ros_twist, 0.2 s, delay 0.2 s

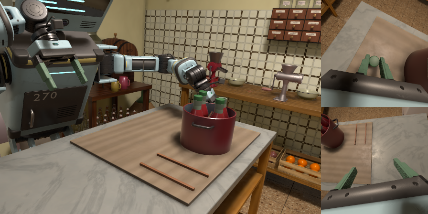R 472 -109 240, 54 20 -82, 34 -94 0, 105. L 600 499 53, 53 22 -82, 38 -92 0, 28. Base. Camera 1127 -397 393, -67 68 -30, 70 72 6

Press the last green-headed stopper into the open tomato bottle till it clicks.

right_twist: {linear: {x: 0.000, y: 0.000, z: 0.000}, angular: {x: 0.00, y: 0.00, z: 0.00}}
right_gripper: {position: 0.105}
left_twist: {linear: {x: 0.038, y: -0.092, z: 0.212}, angular: {x: -0.01, y: -0.01, z: -0.09}}
left_gripper: {position: 0.000}
cmd_vel: {linear: {x: 0.000, y: 0.000}, angular: {z: 0.00}}
